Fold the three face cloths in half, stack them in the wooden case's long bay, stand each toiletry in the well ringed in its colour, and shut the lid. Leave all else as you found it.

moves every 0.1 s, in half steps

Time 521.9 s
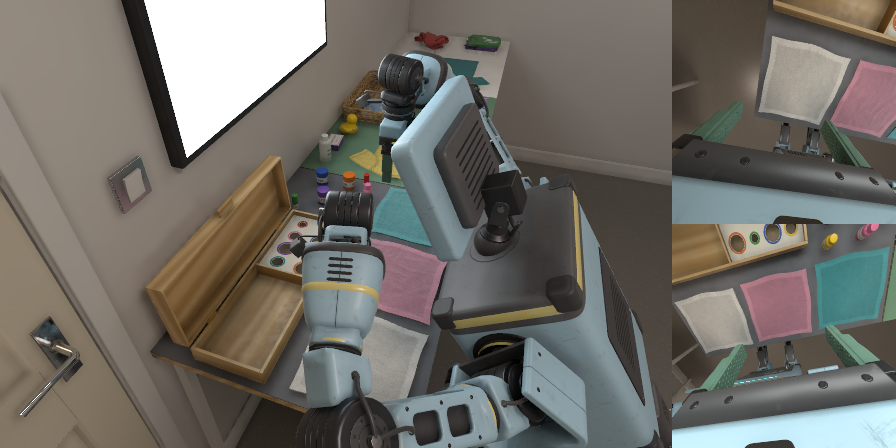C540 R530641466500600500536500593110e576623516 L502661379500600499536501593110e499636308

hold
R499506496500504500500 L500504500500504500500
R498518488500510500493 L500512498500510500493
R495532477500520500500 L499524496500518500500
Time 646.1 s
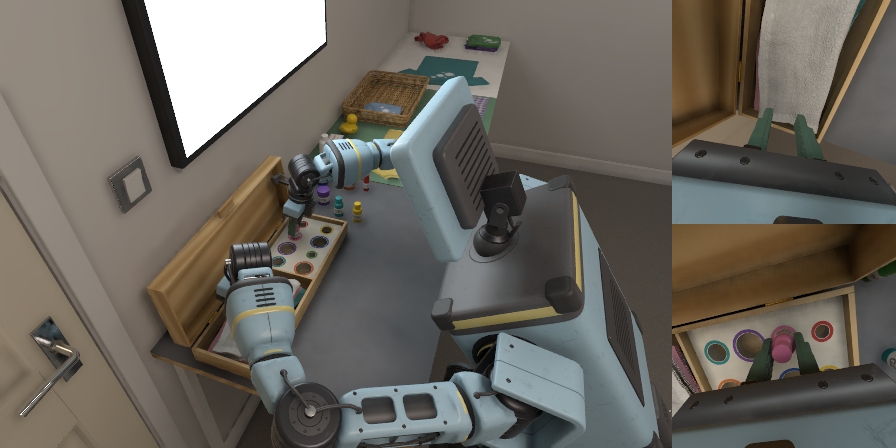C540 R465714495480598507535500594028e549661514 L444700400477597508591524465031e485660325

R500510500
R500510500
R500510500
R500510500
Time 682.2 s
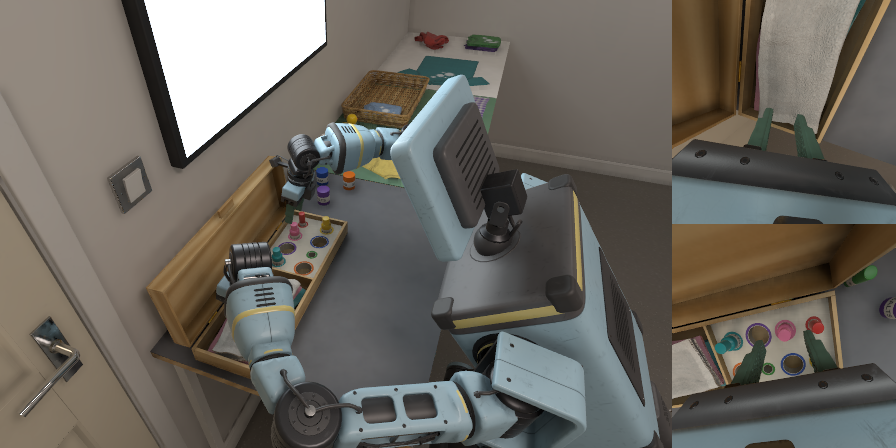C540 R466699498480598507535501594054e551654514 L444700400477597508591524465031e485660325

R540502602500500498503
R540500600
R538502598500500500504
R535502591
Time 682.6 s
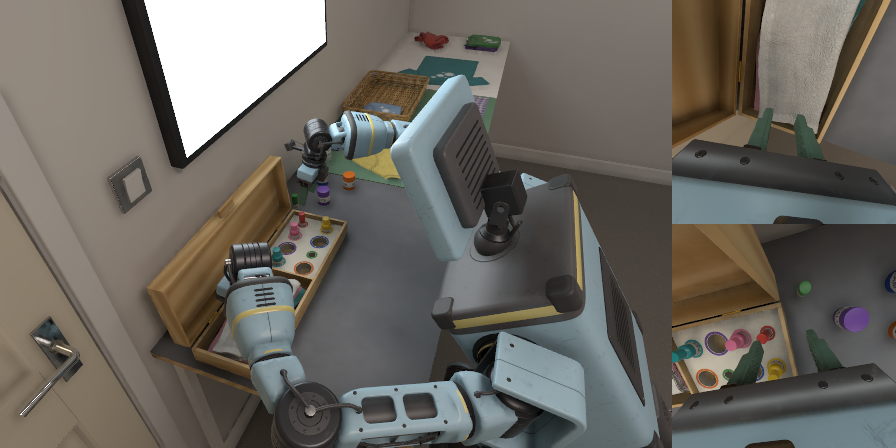C540 R475699520481598507535501594061e562656524 L444700400477597508591524465031e485660325

R532502585
R529504574e530498520
R526510564
R521524555
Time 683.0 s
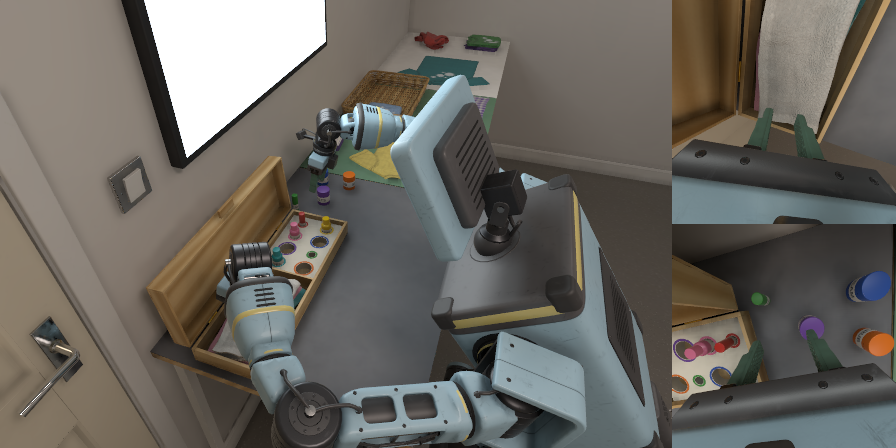C540 R482701536480598507535501594061e569657529 L444700400477597508591524465031e485660325

R518536549
R513536538
R509526525
R506514513
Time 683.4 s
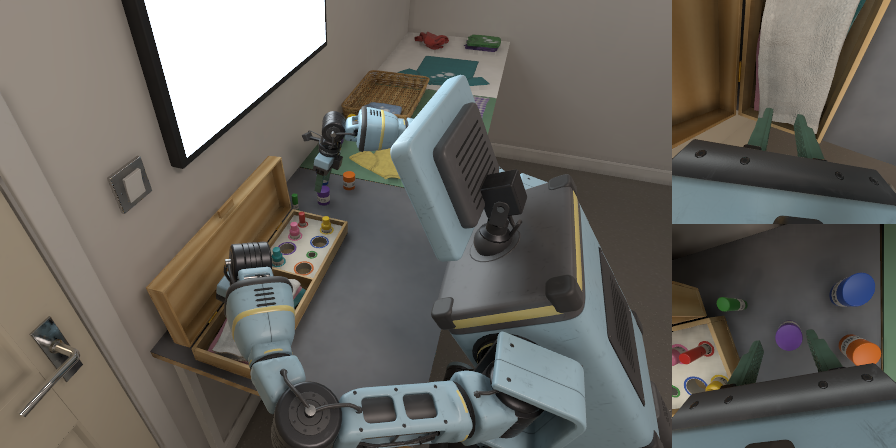C540 R485708545481598507535501594061e572661531 L444700400477597508591524465031e485660325

R501504504
hold
hold
R500502500
R502506500
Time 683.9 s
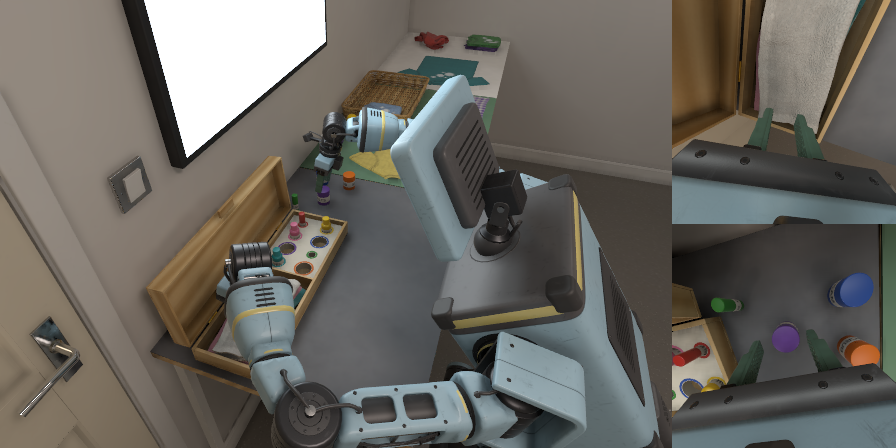C540 R485708545481598507535500594061e572661532 L444700400477597508591524465031e485660325

R502514500
R500522500
R500528500
R500532500
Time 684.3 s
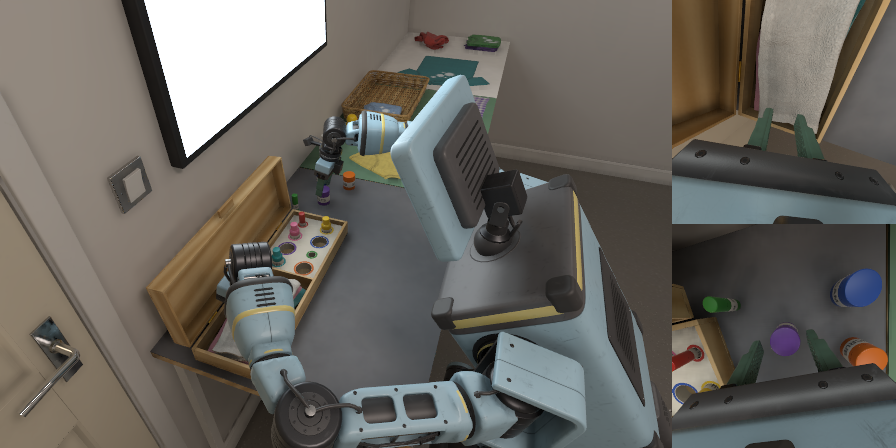C540 R485713545481598507535500594061e572663532 L444700400477597508591524465031e485660325

R500528500
R500522500
R500512500
hold
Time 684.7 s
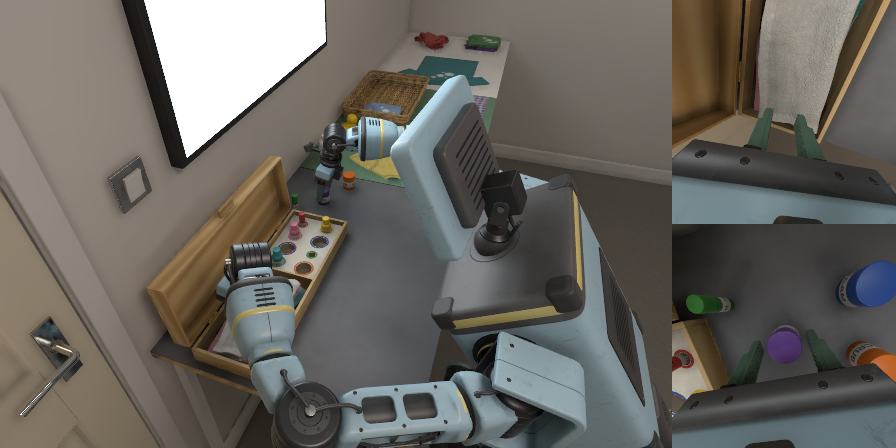C540 R485717545481598507535500594061e572665532 L444700400477597508591524465031e485660325

hold
R500500500500500500496
hold
R500500502500500500496
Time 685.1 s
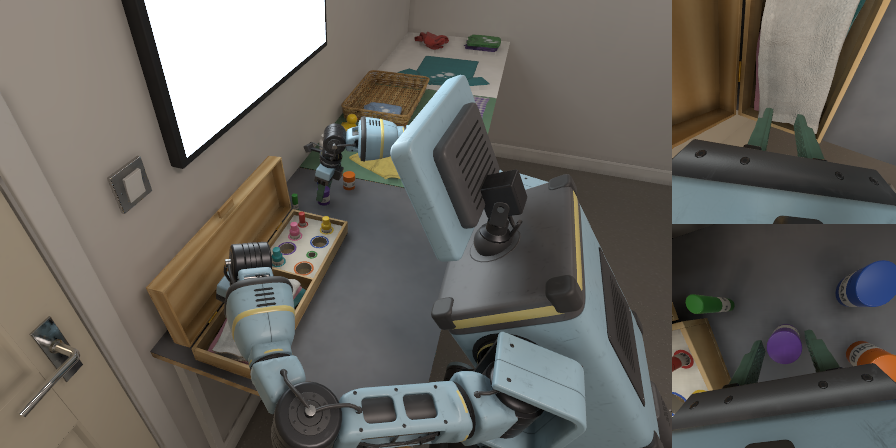C540 R485717545481598507535500594053e572665532 L444700400477597508591524465031e485660325

hold
R500500500500500500496
hold
R500500500500500500496
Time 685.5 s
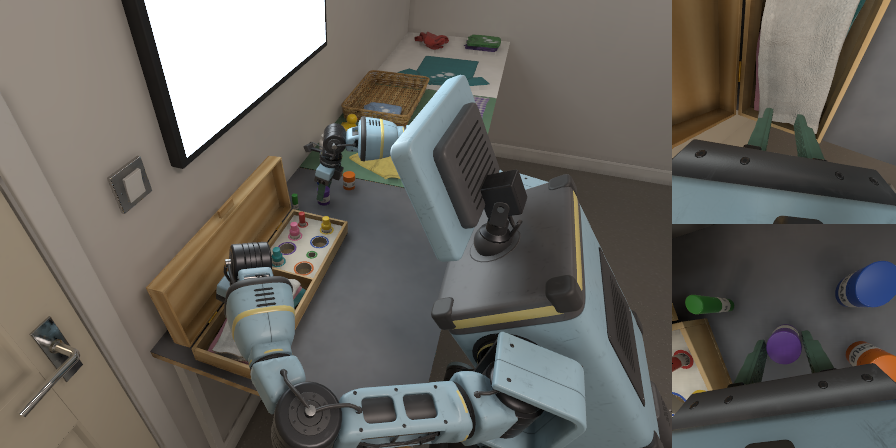C540 R485717545481598507535500594045e572665532 L444700400477597508591524465031e485660325

hold
R500500500500500500496
hold
R500500500500500500496
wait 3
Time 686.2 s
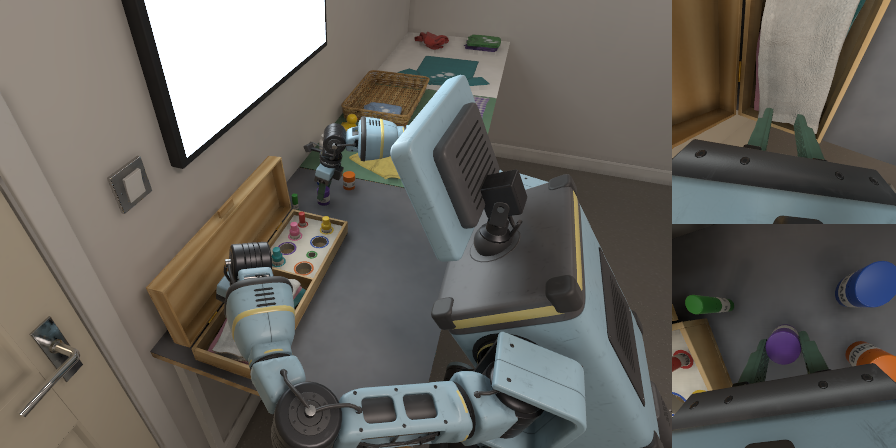C540 R485717545481598507535500594041e572665532 L444700400477597508591524465031e485660325

R500490500
R500478500
R500462500
R500454498
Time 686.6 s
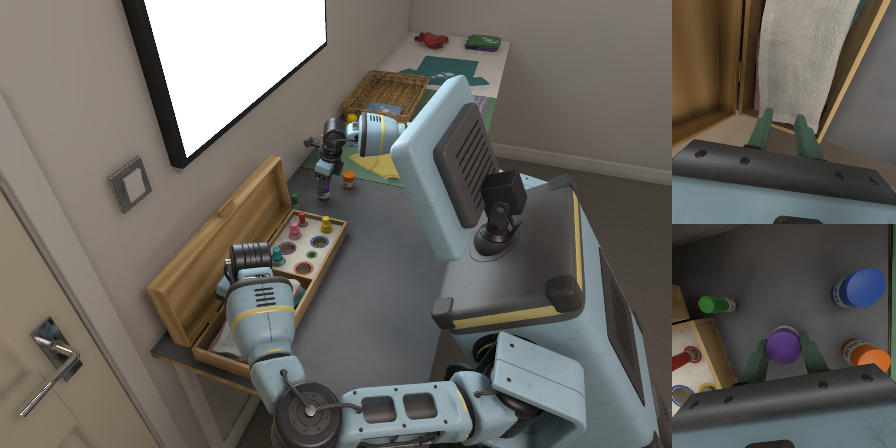C540 R485712545481598507535500594041e572663532 L444700400477597508591524465031e485660325

R499448496
R497446492
R491444477
R485446462
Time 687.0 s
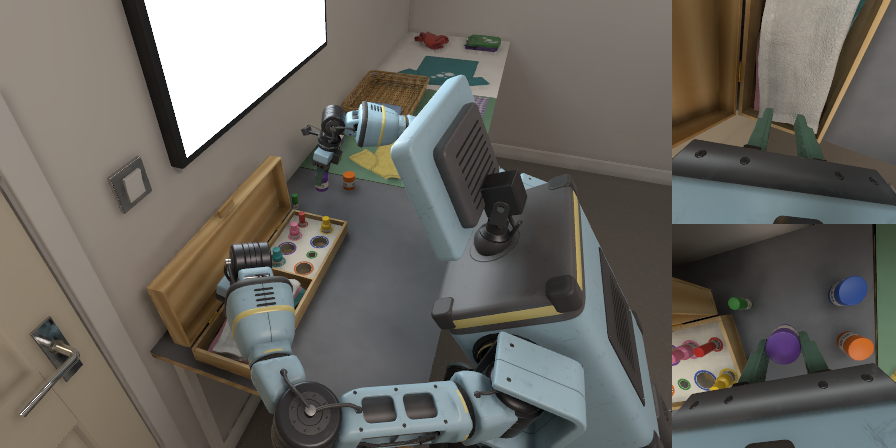C540 R484700542481598507535501594041e571659531 L444700400477597508591524465031e485660325

R480462449
R475478440
R471490428e472486478
R466494417e469484474
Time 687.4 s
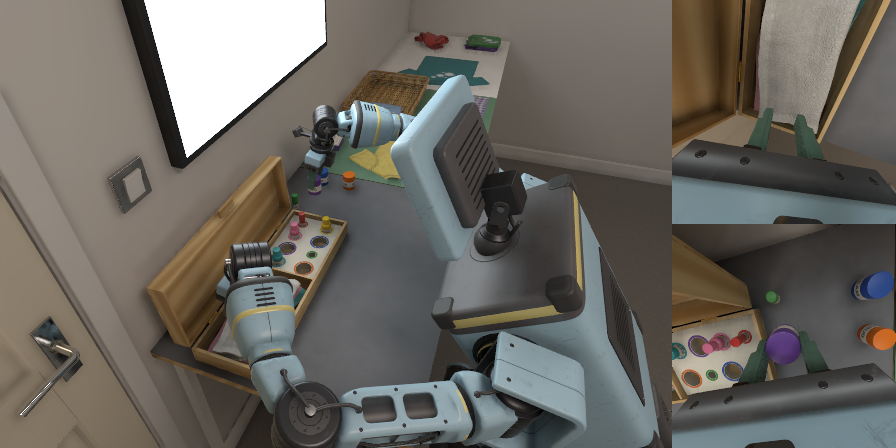C540 R478696528481598507535500594041e566655527 L444700400477597508591524465031e485660325

R465496411
R465498409
R465500409
R463500409
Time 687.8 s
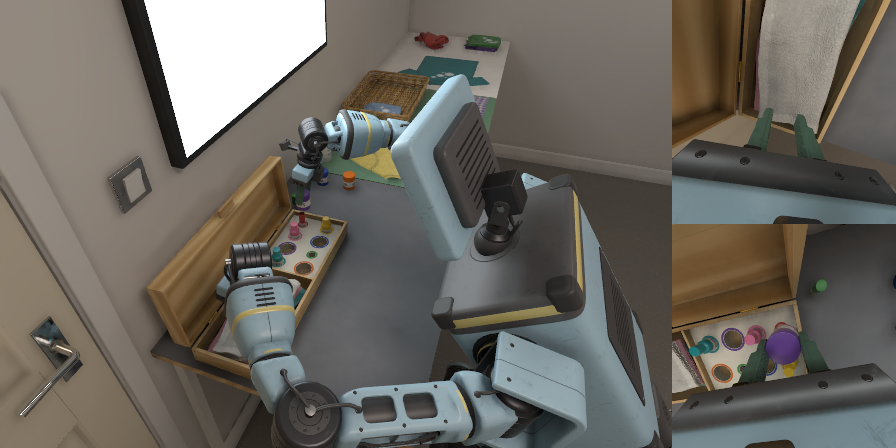C540 R470695508481598507535500594041e557653519 L444700400477597508591524465031e485660325

R461500406
R461502406
R466504415
R471508428
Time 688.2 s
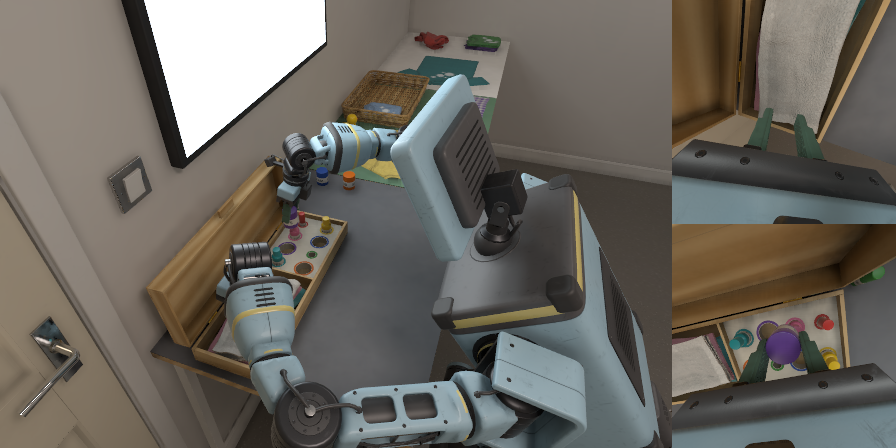C540 R463696491481598507535500594041e547653509 L444700400477597508591524465031e485660325

R478518447
R486530466
R492538483
R495540489e496510498
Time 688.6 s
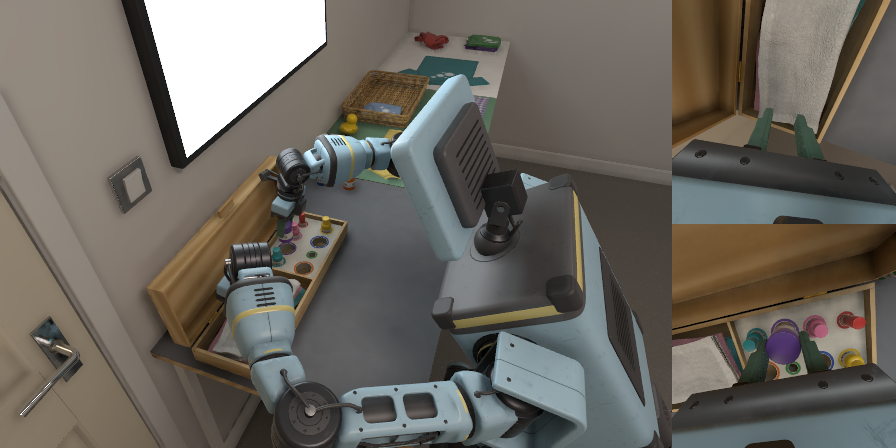C540 R459703482480598507535500594041e543655504 L444700400477597508591524465031e485660325

R499536496
R500528498
R502520500
R500514502
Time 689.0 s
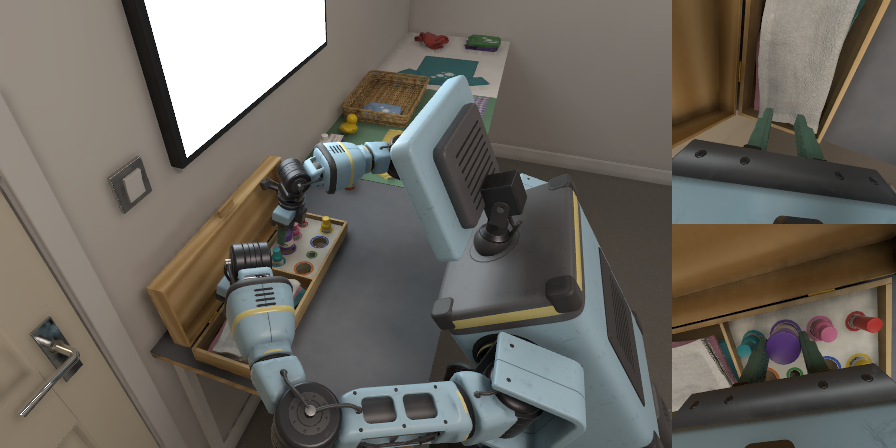C540 R459708482480598507535501594041e543657504 L444700400477597508591524465031e485660325

hold
hold
hold
R502500498
R502504498
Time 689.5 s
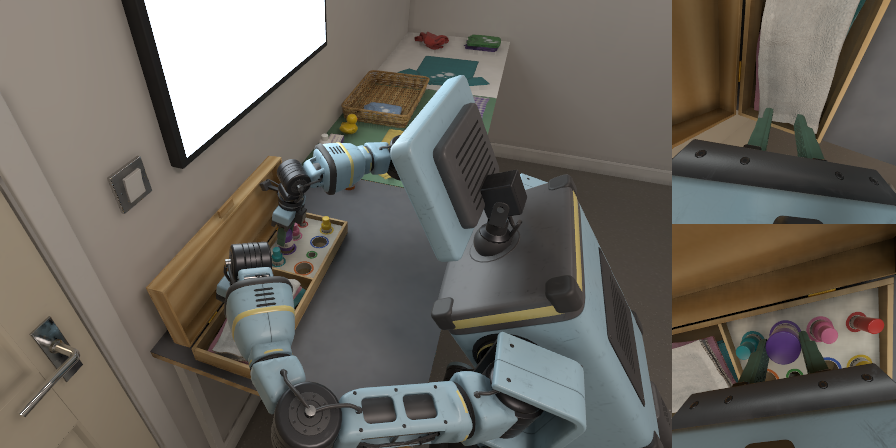C540 R459709482480598507535501594041e543658504 L444700400477597508591524465031e485660325

hold
R500506500
R500506500
R500506500
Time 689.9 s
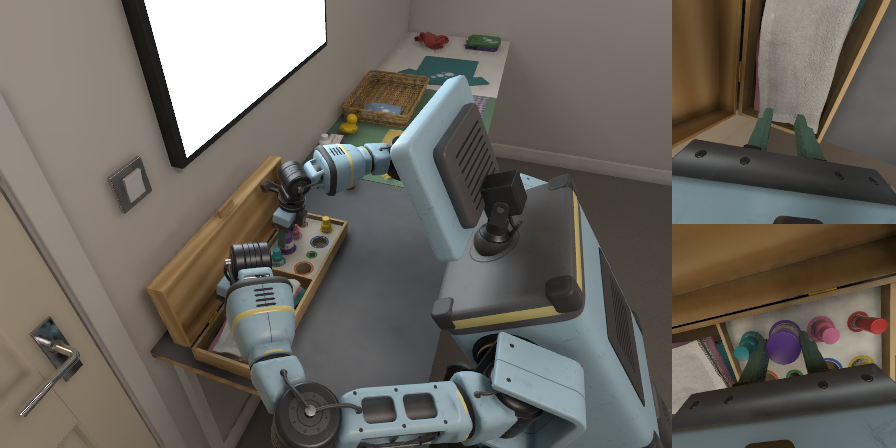C540 R460710482480598507535501594041e543658505 L444700400477597508591524465031e485660325

R500506500
R500506500
R500506500
R500506500
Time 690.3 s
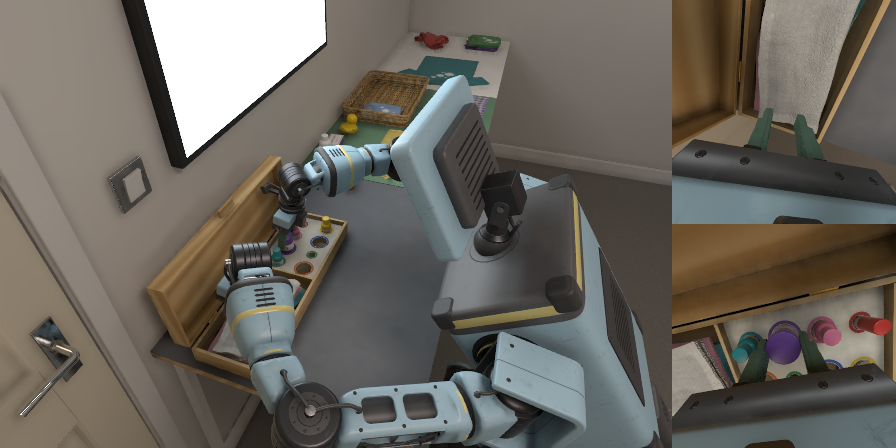C540 R460711482480598507535501594041e543659505 L444700400477597508591524465031e485660325

hold
hold
hold
R500504500
R500508500
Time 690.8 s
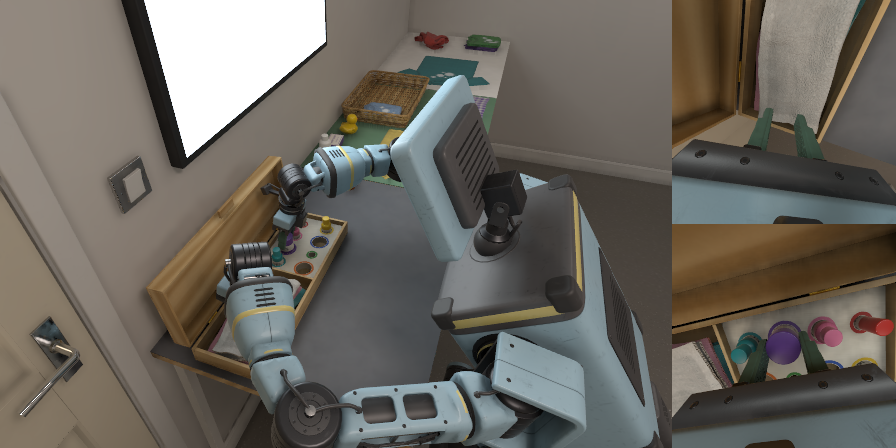C540 R460712482480598507535501594041e543659505 L444700400477597508591524465031e485660325

R500510500
R500510500
R500510500
R500510500
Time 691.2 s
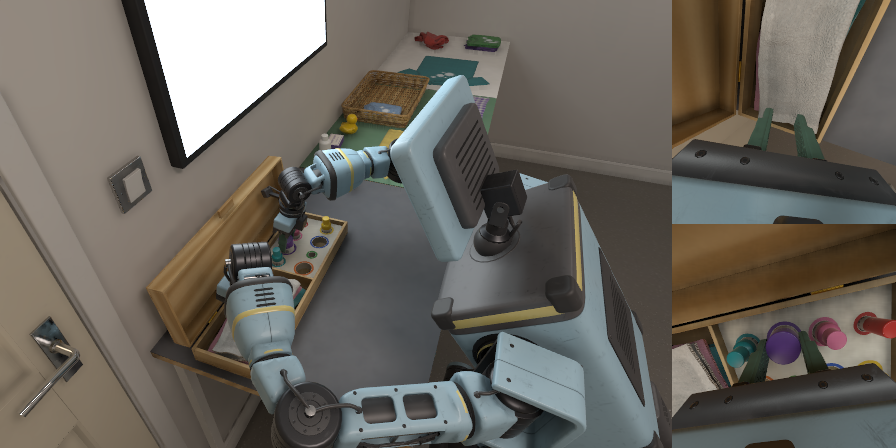C540 R460714482480598507535501594041e543661505 L444700400477597508591524465031e485660325

R500508500
hold
hold
hold
R500500500500500500510
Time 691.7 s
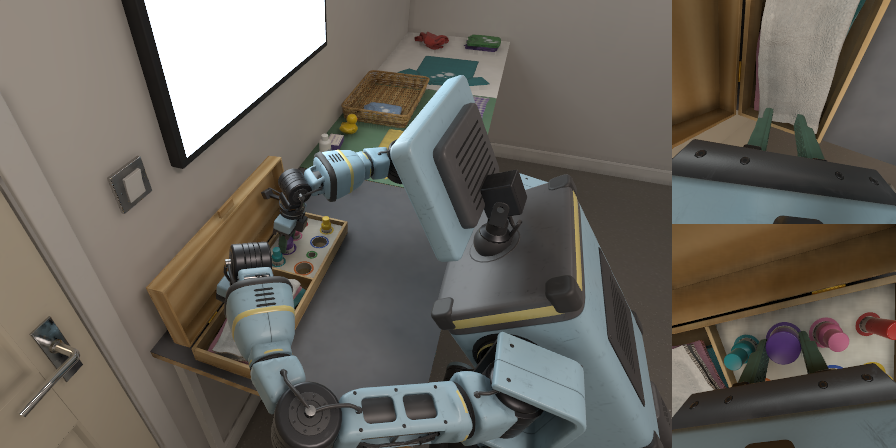C540 R460716482480598507535501594041e543661505 L444700400477597508591524465031e485660325

R500500500500500500509
hold
hold
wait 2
R500490500
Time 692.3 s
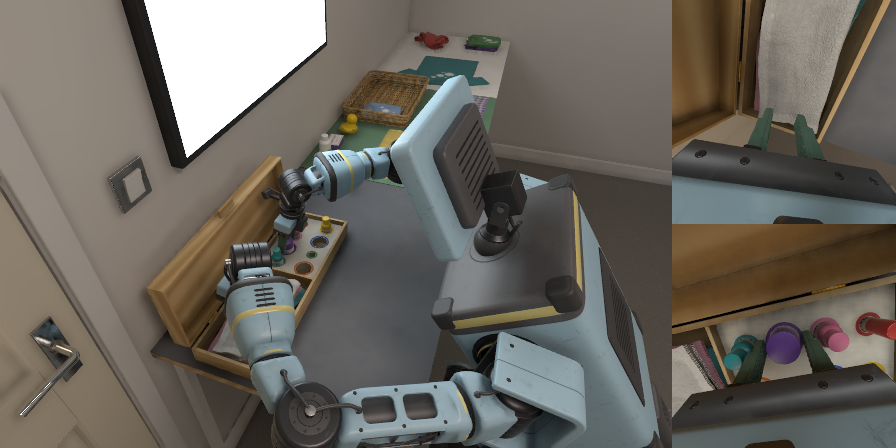C540 R460716482480598507535500594050e543661505 L444700400477597508591524465031e485660325

R500478500
R500464498
R502458498
R502456500
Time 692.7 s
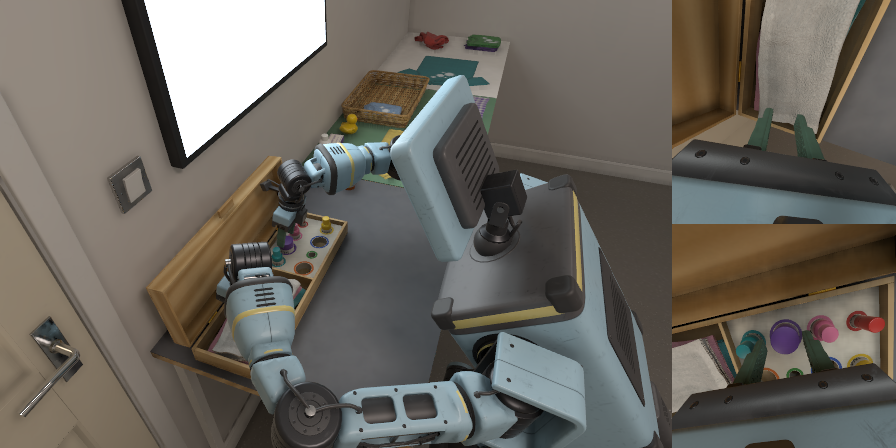C540 R460708482480598507535501594050e543658505 L444700400477597508591524465031e485660325

R505460505
R513462522500504500500
R525464543500508500503
R531476558500508500500
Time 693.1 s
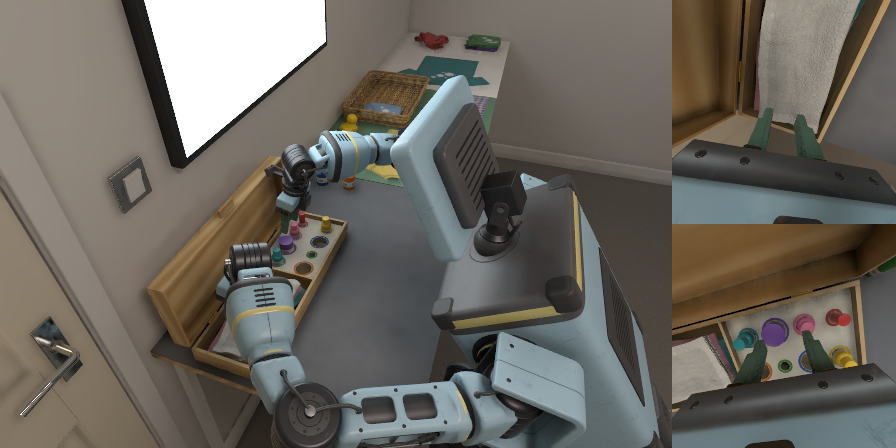C540 R463700488480598507539501592053e546654508 L444700400477597508591524465031e485660325

R536490567500510500500
R539498573500512498500
R542500580500512498500
R548500587500512500500
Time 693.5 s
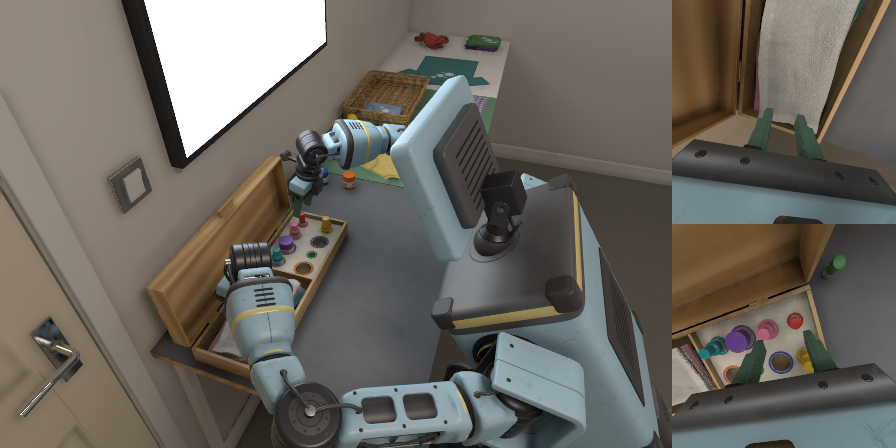C540 R472699504482598509546500589053e555654518 L444700400477597508591524465031e485660325

R551500591500514500504e560500550
R553500595500514500500e559500546
R553500595500514500500e557504541
R552502597500514500500e556508537
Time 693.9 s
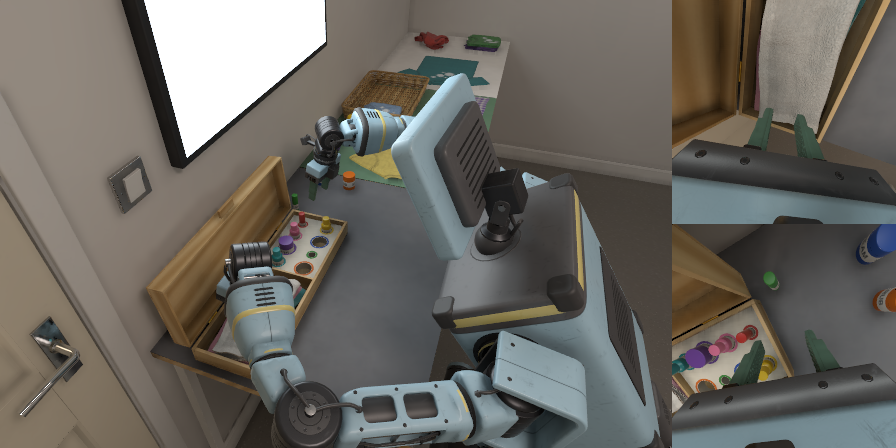C540 R484699525482598511555501583057e568655528 L444700400477597508591524465031e485659325

R552502597500514498503e553508531
R551502595500514498500e547508526
R547500589502514500500e548504522
R544500582502512500500
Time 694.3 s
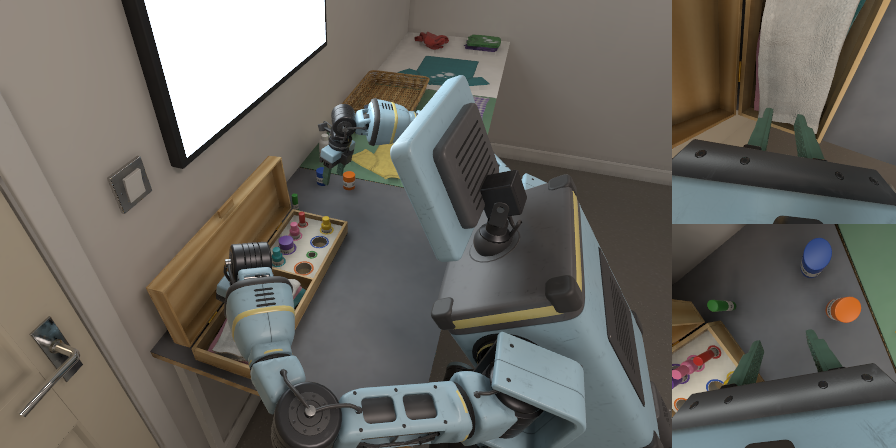C540 R495699545484598513563500577060e579656534 L444700400477597508591524465031e485660325

R543502576500510500500
R538508569500510500500
R533514561500510500500
R530526554500508500500
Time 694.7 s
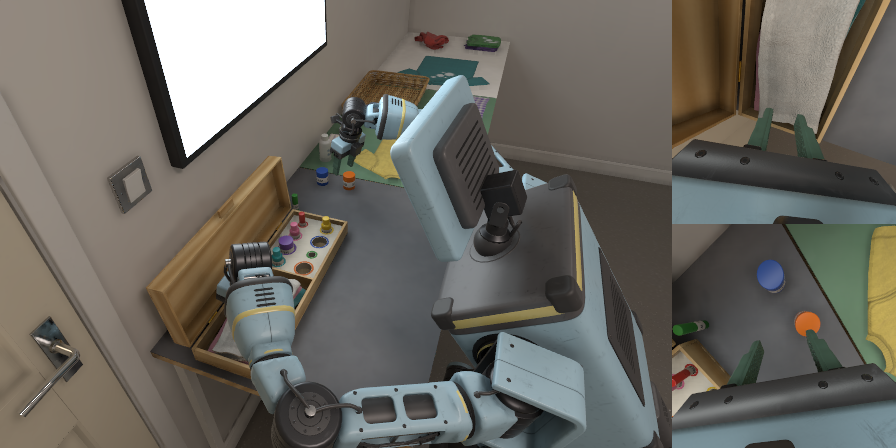C540 R503702559485598514569501573060e585658537 L444700400477597508591524465031e485660325

R526534548500508500500
R519532539
R513526526500504500500
R506514513
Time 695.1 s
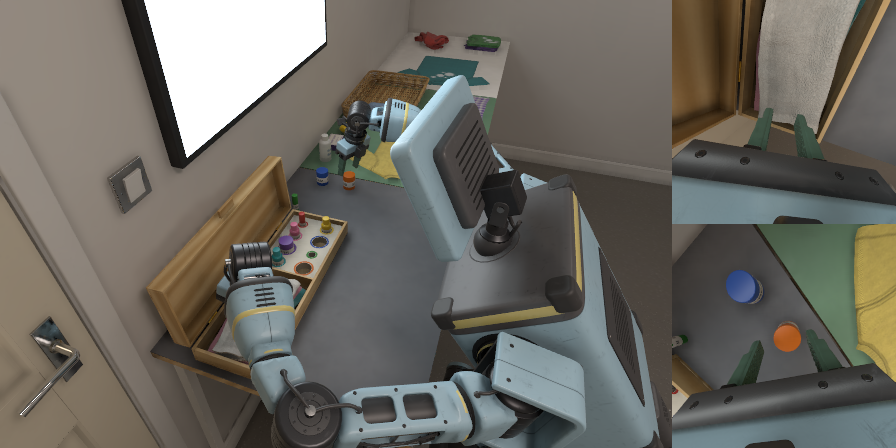C540 R507708567485598514572501570060e589662538 L444700400477597508591524465031e485660325

hold
hold
hold
R500496498
R502494500
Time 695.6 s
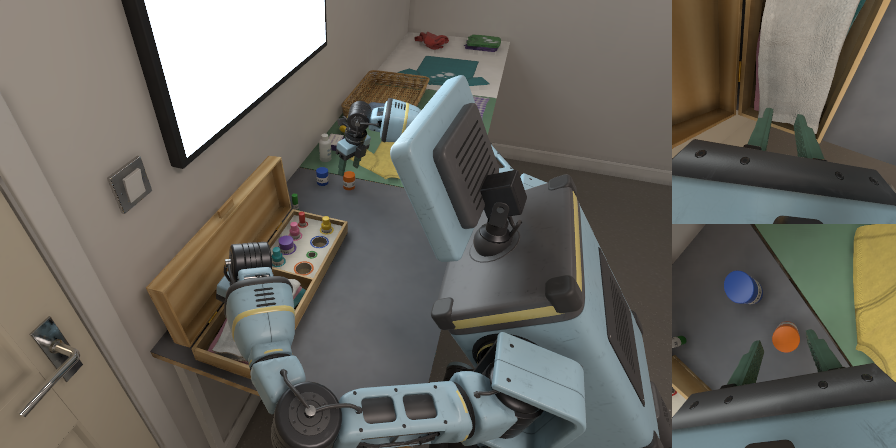C540 R507708567485598514572501570060e589662539 L444700400477597508591524465031e485660325

R502498500
R500508500
R500522500
R500532500
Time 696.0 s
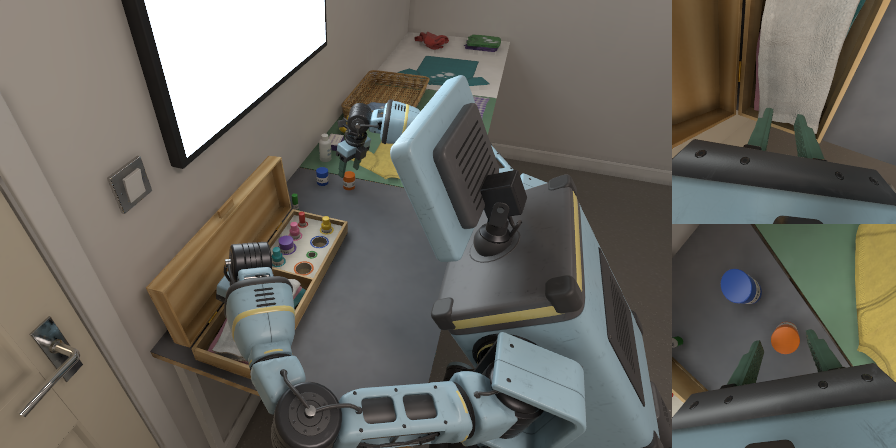C540 R507710567485598514572501570060e589662539 L444700400477597508591524465031e485660325

R500534500
R500532500
R500520500
hold
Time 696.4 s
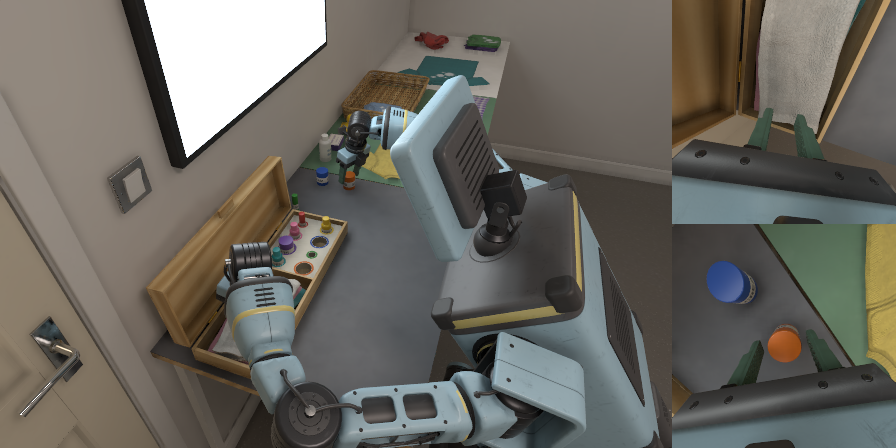C540 R507716567485598514572501570060e589665539 L444700400477597508591524465031e485660325

hold
R500500500500500500496
hold
hold
R500500500500500500496
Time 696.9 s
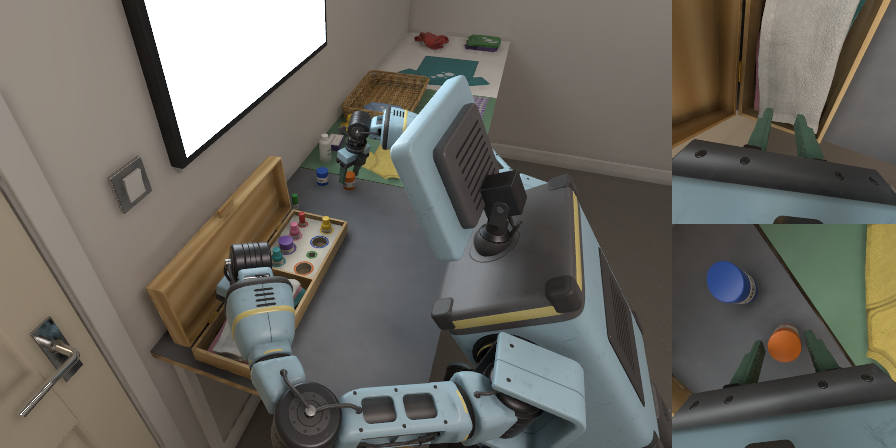C540 R507716567485598514571501570052e589665539 L444700400477597508591524465031e485660325

hold
R500500500500500500496
hold
R500500500500500500496
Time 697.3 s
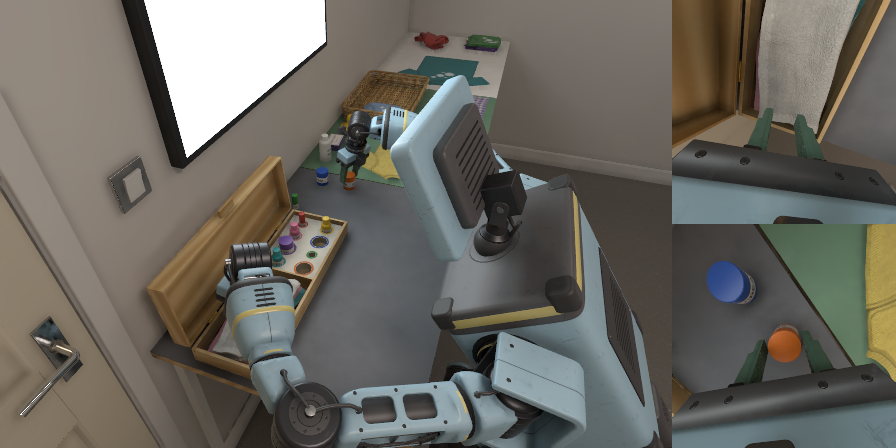C540 R507716567485598514571501570048e589665539 L444700400477597508591524465031e485660325

hold
R500500500500500500496
hold
R500500500500500500496
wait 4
R500488500
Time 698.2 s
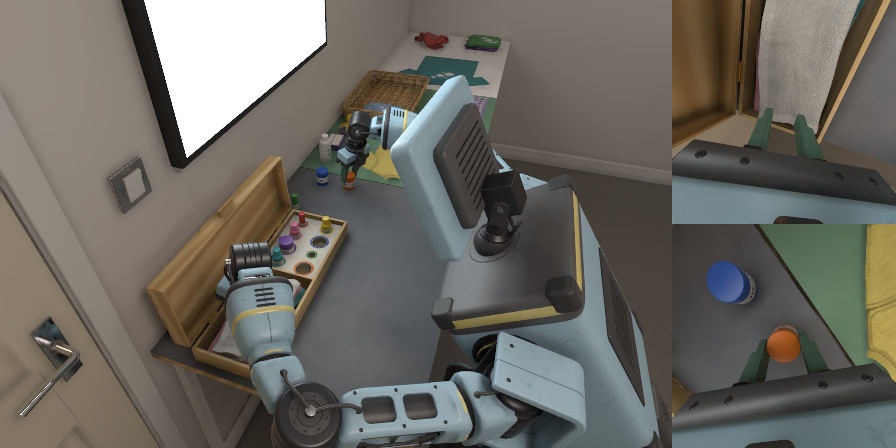C540 R507716567485598514571501570041e589665539 L444700400477597508591524465031e485660325

R500476500
R500462500e497480496
R500452500
R499448496
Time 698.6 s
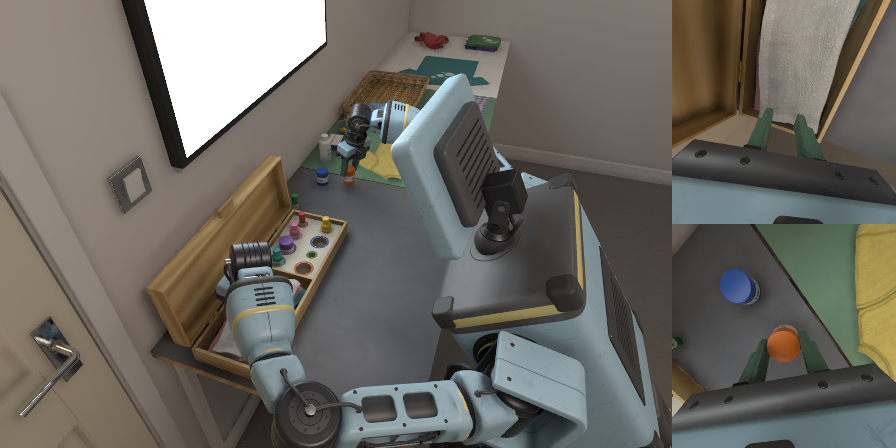C540 R507708567485598514572501570041e589661539 L444699400477597508591524465031e485659325

R497452490
R491452473500498500500
R486452454502494500500
R481462439500494498500
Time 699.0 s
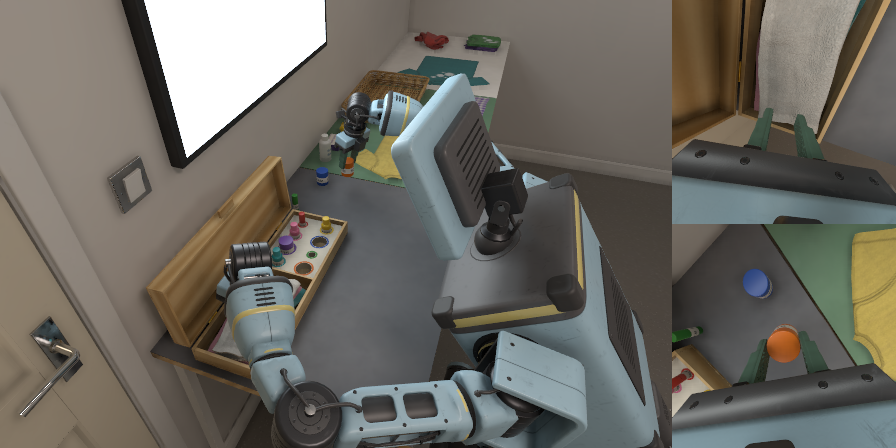C540 R505698561485598515570500571041e588658538 L444700400477597508591524465031e485660325

R478474433500492498500
R475486426500490500500
R475494424500488500500e483490492
R474496418500486500500e483488490
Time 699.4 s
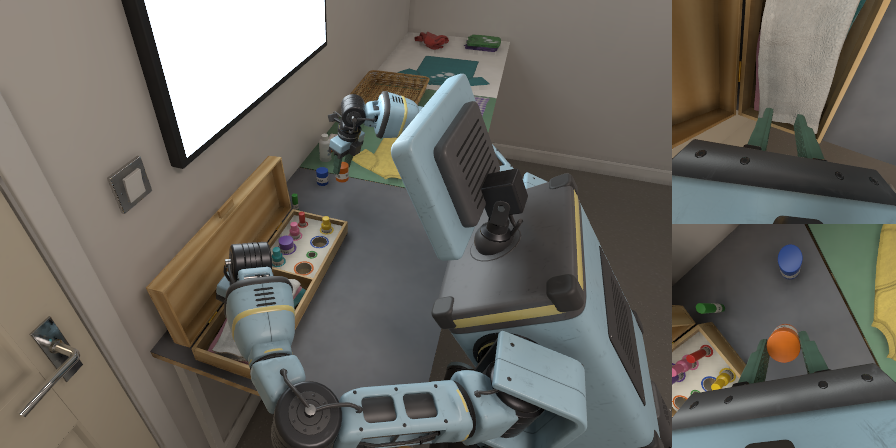C540 R500694546484598514565500576041e584655536 L444700400477597508591524465031e485660325

R473496412500486500500e477486487
R471496408498484500500
R469496407498482500500
R470498405500482500500
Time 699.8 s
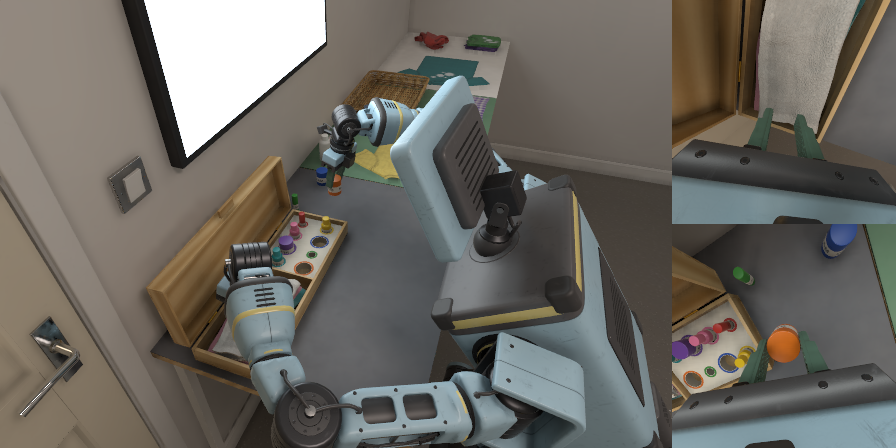C540 R494694526483598511555500583041e578653533 L444700400477597508591524465031e485660325

R470500405500484500500
R469500407500486500500
R471500408500488500500e455486470
R471500406498490500500e458486468
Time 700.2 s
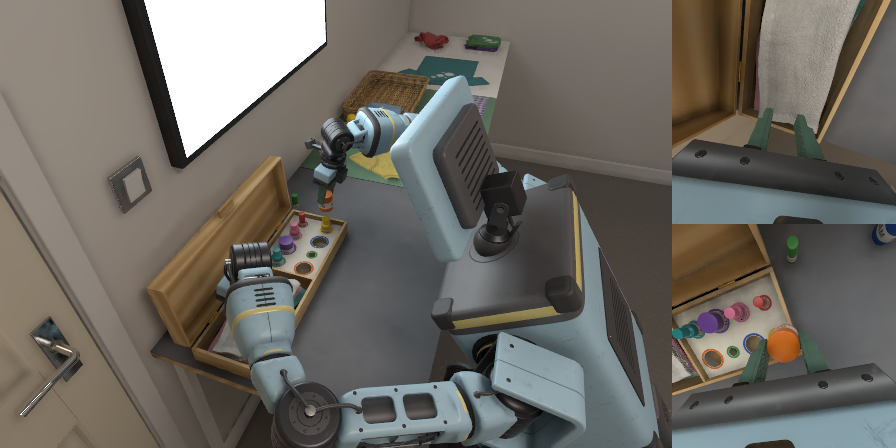C540 R487694506482598510546499589041e568651527 L444700400477597508591524465031e485660325

R470500403498488502500e452490464
R468504403500488500500e447494457
R468502405500490500500e447492453
R471502410500492500500
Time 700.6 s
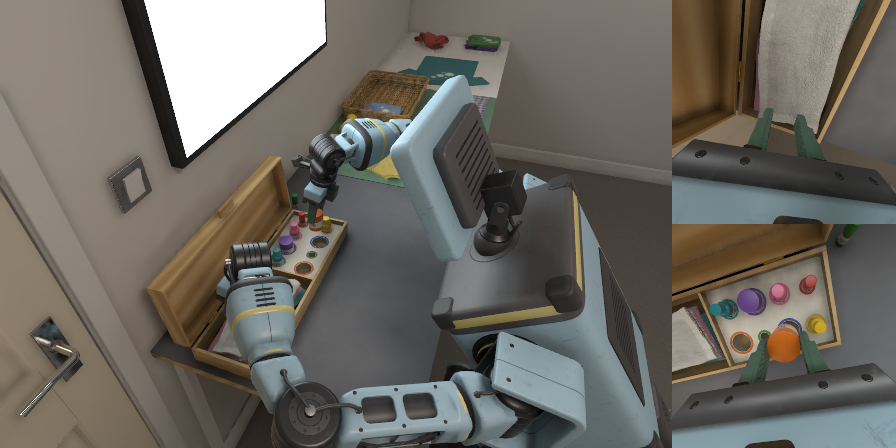C540 R481694487481598508539500592041e557649518 L444700400477597508591524465031e485660325

R474504418500494500500
R477506429500496500500
R479510439
R484520448500498502500
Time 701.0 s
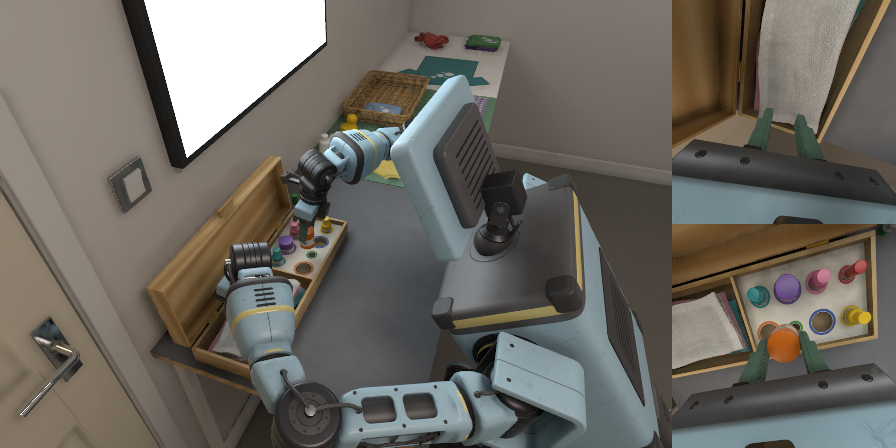C540 R475695469481598508536500593041e548649508 L444700400477597508591524465031e485660325

R485528456
R490532470
R494532483
R499530494
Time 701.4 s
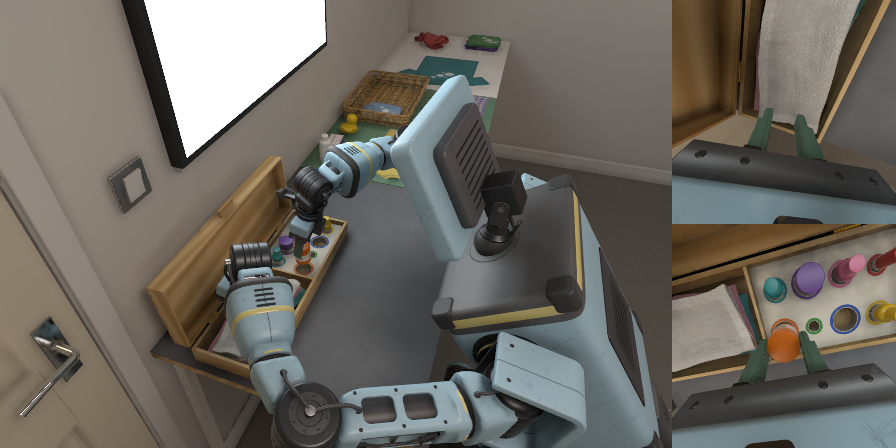C540 R473702462480598507535500594041e545652505 L444700400477597508591524465031e485660325

R500528498
R500522500
R500516500
hold
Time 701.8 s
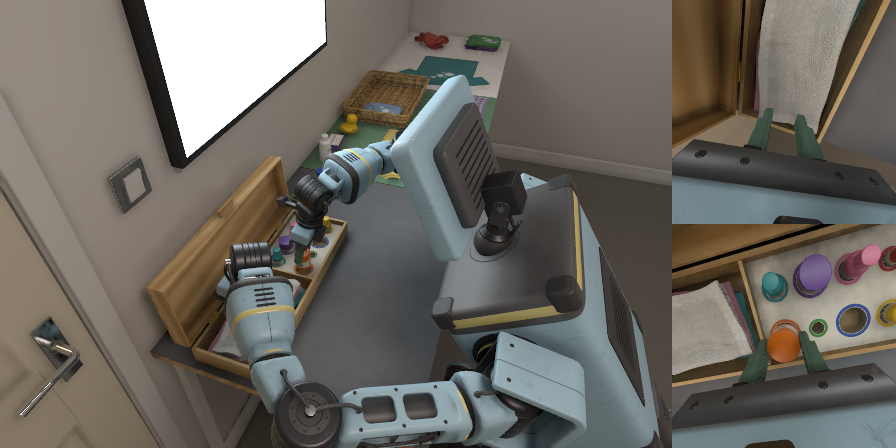C540 R473707462480598507535500594041e544654505 L444700400477597508591524465031e485660325

hold
hold
hold
R500502500
R498504500
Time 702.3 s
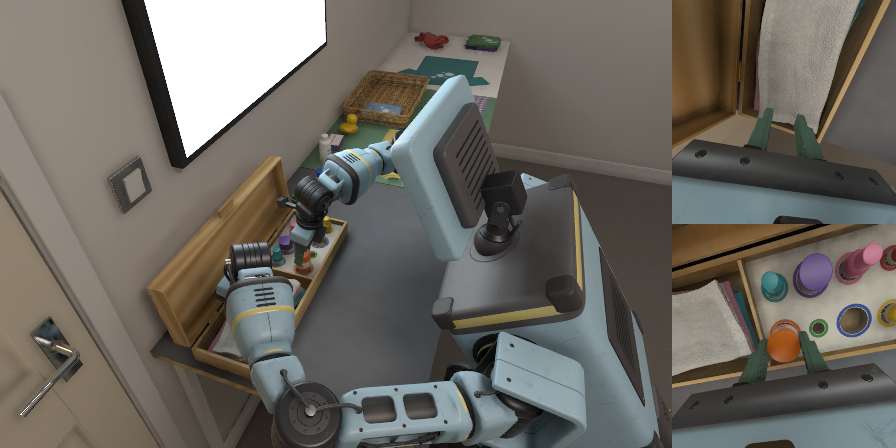C540 R473707462480598507535500594041e544654505 L444700400477597508591524465031e485660325

R498506500
R500506500
R500506500
R500506500
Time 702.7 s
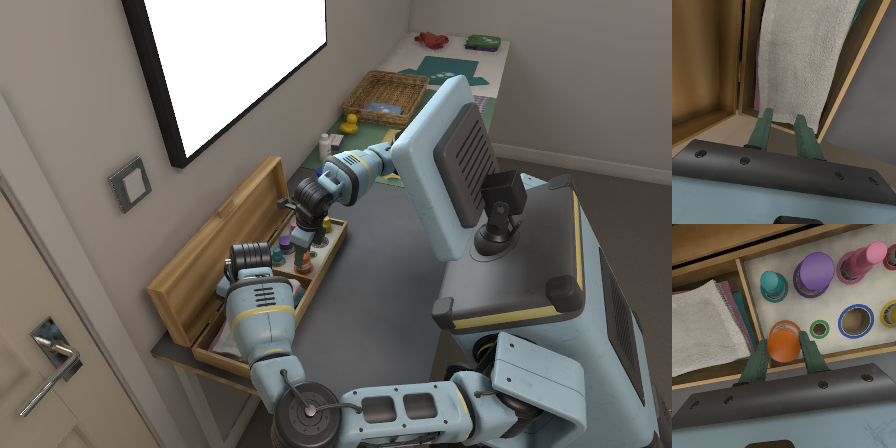C540 R472709462480598508535500594041e544655505 L444700400477597508591524465031e485660325

R500506500
R500506500
R500506500
R500506500
